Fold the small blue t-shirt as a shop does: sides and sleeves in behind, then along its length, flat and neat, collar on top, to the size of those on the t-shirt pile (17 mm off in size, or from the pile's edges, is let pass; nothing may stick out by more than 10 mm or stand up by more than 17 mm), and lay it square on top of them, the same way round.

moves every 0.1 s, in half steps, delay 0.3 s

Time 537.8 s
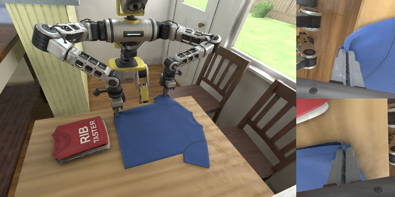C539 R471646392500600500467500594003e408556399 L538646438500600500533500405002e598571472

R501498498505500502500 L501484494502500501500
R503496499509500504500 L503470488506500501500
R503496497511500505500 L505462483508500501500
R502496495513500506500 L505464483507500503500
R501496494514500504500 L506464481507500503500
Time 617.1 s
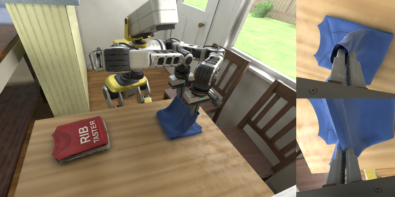C539 R549619402516599502407516467005e479557367 L560619374510599507406512468005e590574434

R451480484501500498500 L451482484e459484478
R452484482 L452484482e458490477
R452488482501500498500 L452486482e458492477
R455492485 L455490485
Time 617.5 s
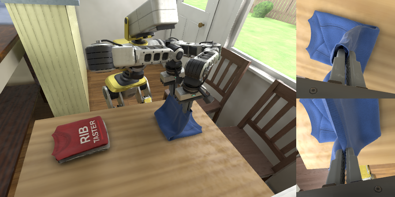C539 R539613399518598503407518467005e467554363 L549613371511599508406513468005e581568429

R459494485501500498500 L457494486
R461496486501500498500 L461498486499500497500
R467498488501500498500 L467498488
R480500494 L481498492
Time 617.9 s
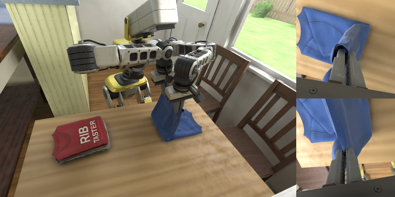C539 R529610395519598503407519467005e455555360 L539610368511599508406513468005e573566424

hold
L500500500
hold
hold
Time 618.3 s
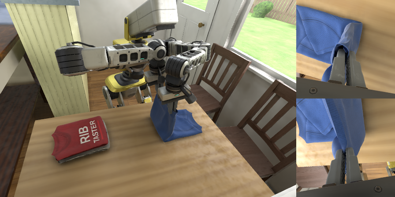C539 R523610393520598504408521467005e447556359 L534610365512599507406514468005e566566421

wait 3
L502500501 B500500499
R503500499498498499500 L504500501 B500500497
L504500501 B500500495
R503500502500498500500e501494503 L505500503 B500500493
R505500503 L507500504502498501500 B500500491
R508500503500498500500 L509500504502496501500 B500500489
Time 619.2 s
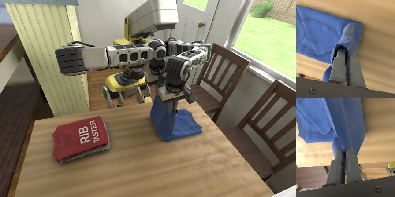C539 R523610393520598503408520467005e447556359 L534610365512599507406514468005e566566421

R510500504501496498500 L511500505500496500500 B500500487
R510500506501496498500 L515500507500496500500 B500500485
R512500507500496500500 L518500509500496500500 B500500483
R515500506500494500500 L520500509500494500500 B500500481
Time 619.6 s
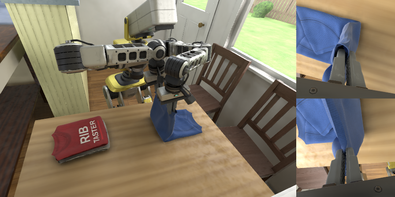C539 R522610393520598503407520468005e445555361 L533610365512599508406514469005e566566420

R517500507500492500500 L522500510500494500500 B500500480
R518500508500492500500 L525500512500494500500 B500500479
R519500510500492500500 L529500513501492498500e525492513 B500500478
R521500511500492500500 L529500513501490498500 B500500477
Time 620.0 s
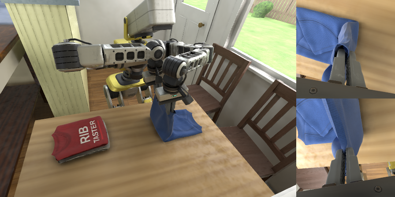C539 R521610392521598503407521470005e443556363 L531610364512599507405513470005e568566417

R523500511500492500500 L530500512500492500500 B500500477
R524500511500492500500 L532500513500492500500 B500500476
R524500511500492500500 L533500515500490500500 B500500476
R524500510500490500500 L532500516500490500500 B500500476
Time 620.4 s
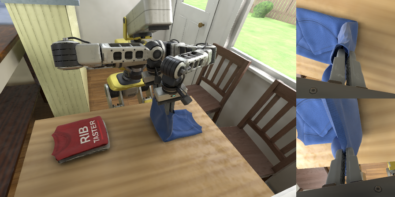C539 R520610392521598503407521470005e441555366 L530610364513599507405514471005e570565414

R526500511501490498500 L533500514502492501500 B500500476
R524500511501490498500 L534500513502490501500 B500500476
R524500511500492500500 L533500514500490500500 B500500477
R523500512500492500500 L533500515500492500500 B500500479
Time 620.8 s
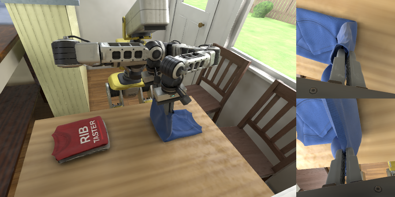C539 R520610392520598503407520471005e440556369 L530610364513599507405514472005e573566411

R524500512500490500500e526494504 L533500515500492500500e530494518 B500500480
R522500509500490500500 L531500514500490500500 B500500480
R520500510500492500500 L530498513500492500500 B500500482
R520500510500494500500 L526500511500494500500 B500500484
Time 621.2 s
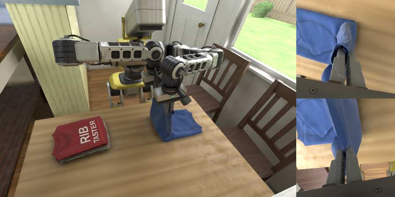C539 R520610392521598503407521471005e439556372 L530610364512599507405514472005e576566408

R518500509500494500500 L524500510500492500500 B500500485
R517500508500492500500 L524500510500492500500 B500500487
R515500508500494500500 L520500509500494498500 B500500489
R515500507500496500500 L519500508500496498500 B500500491
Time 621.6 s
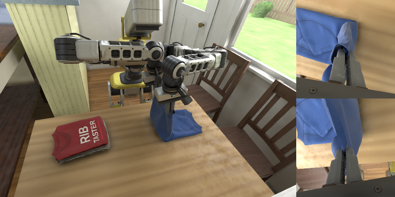C539 R521610392521598503407521470005e439555375 L531610364512599507405514471005e578566406

R511498505500496500500 L517500508500496500500 B500500493
R509498504500496500500 L513500507 B500500496
R507500504500496500500 L509500504502496500500
R505502503 L509500504
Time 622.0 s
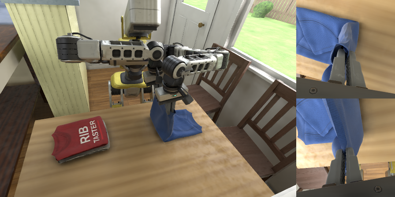C539 R521610393520598503407520469005e439556377 L531610364513599507406514470005e580566405

R504500501 L507500504500498500500
R504500501
L500500500
hold
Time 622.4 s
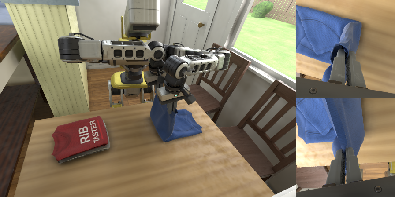C539 R523610393520598504408520467005e441556377 L533610365512599508406514468005e582566406

hold
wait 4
R487500495500500498500 L483500494e485488495
R473500490 L467502489500500498500e467478489
R464502488501498496500 L458502485e458482483
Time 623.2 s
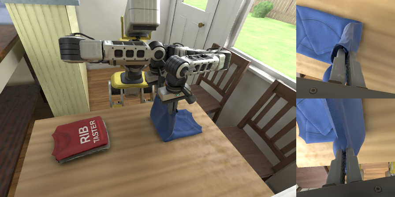C539 R523610393520598504408520468005e441556377 L534610365512599508406514468005e583567406

R460506488501498496500 L458504485
R456510485 L457508483
R453512482500500498500 L455512483500500498500
R453514482502500498500 L452516484
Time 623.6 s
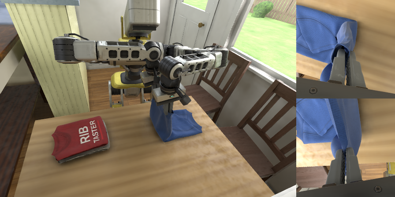C539 R518610392522597504408522467005e435557377 L528610364513599508406515468005e577564404

R450518484503500496500 L450518484
R450522484 L451522482500500500500
R451526482500500498500 L451526482500500498500e446508483
R453530482500500498500 L452530484
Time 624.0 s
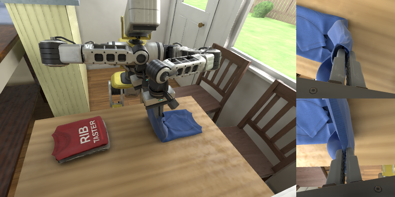C539 R508613388524597505409524467005e424560376 L518613360514599509407516468005e567565399

R454534485500500498500 L452532484
R456536485500500498500 L456538485500500498500
R458538485501500496500e454526515 L460540486
R462542488e456524516 L462542486
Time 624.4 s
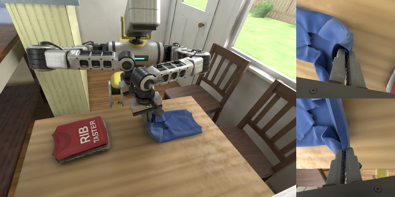C539 R498618384526596506409527467005e411566377 L508618356515598509407517468005e556567396

R466544489502500498500e463526513 L466542489
R471544490502500498500 L471544490500500498500
R475544491501500496500 L473544490
R479544492 L477546493
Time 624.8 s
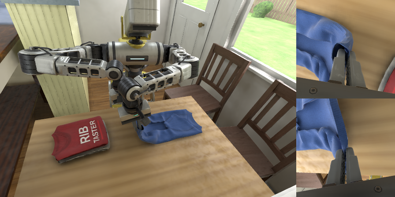C539 R489627381529596506410529467005e401572380 L499627353516598509407518468005e546573393

R481544492500500498500 L483544494
R485542495500500498500 L487542493500500498500
R488538498501500496500 L489538496
R492536498 L492536498
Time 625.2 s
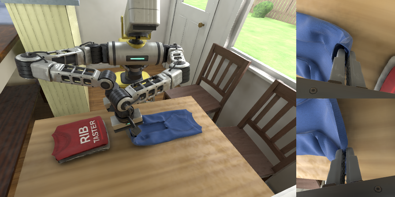C539 R483636379531595507411531468005e395578382 L493636351517598510407519468005e539579392

R494532499500500498500 L494532499
R496518497500500498500 L496518497
L498506500500500498500
R500500500
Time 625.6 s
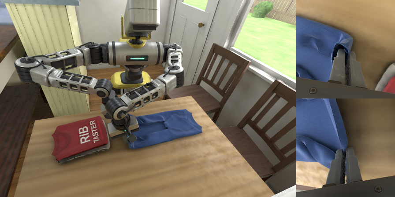C539 R481645379533594508411533468005e392583384 L490645351518598510407520468005e534584392

hold
hold
R500504500499500506500 L500502500497500504500
R498508500495500513500 L498506500496500507500
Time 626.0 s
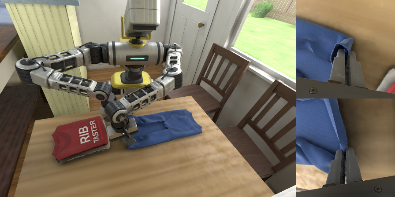C539 R480647378533594508412534468005e391584384 L490647350519598510407521468005e533586393

R498508500495500515500 L498508498498500510500
R498506500495500515503e526480485 L498508498498500510500
R498504498495502513500 L498506500496500507500
R498502498495502513504 L498504500496500507505
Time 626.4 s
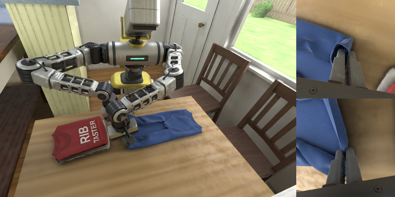C539 R480648378529596506410529467005e393584383 L490648350516598509407518468005e535586392

R496502499496500511500 L496502499498500508500
R496502499496500511504 L496502499498500508504
R496502499496500511500 L498502500498500508500
R498502498496500511500 L496502499496500507500
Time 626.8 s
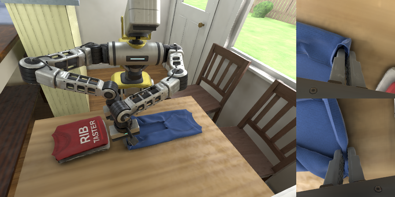C539 R480649378519598503407519467010e399581380 L489649350510599507406512468010e539586392

R493502496498500510500 L493502496
R489502496499500506500 L489500496500500502500
R484500497499500504500 L485500495500500502500
R486500497499500504500 L487502495499500504500
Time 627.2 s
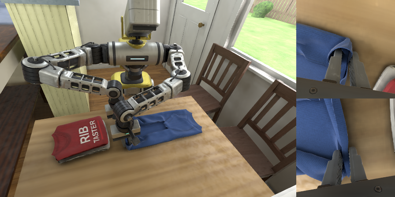C539 R479649378511599500406510467014e403579378 L489650350504600505406506468014e542587392

R487502495499500504500 L486502497
R487502493497500504500 L487500495500500502500
R485502495 L485500495
R486500497499500504500 L487502495500500502500
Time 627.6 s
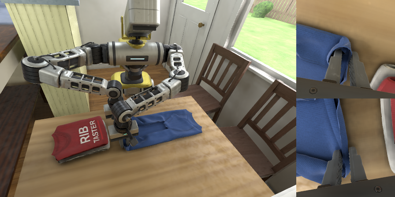C539 R476650377507600499406506467014e402578378 L486650349502600505405504468014e540588392

R487500495499500504500 L487502495497500504500
R487502495499500504500 L487502495
R485502495499500504500 L487502495500500502500
R487498495499500504500 L487498495500500502500
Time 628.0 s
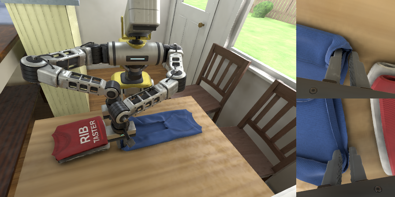C539 R473650376504600498406503467014e401578379 L483650348501600505405503468014e537588392

R493482496 L491482496
R496466499 L496466497e496476501
R498458500 L498458500
R498456500 L498456500
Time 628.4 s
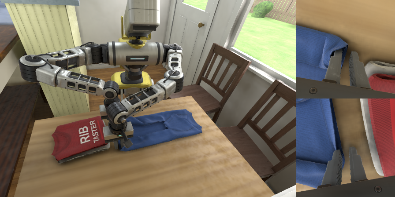C539 R470650375502600497406501467014e399578380 L480650347499600504405500468014e535589392

R500456500 L498456500
R500460500 L500458500
R500476500 L500476500
L500492500
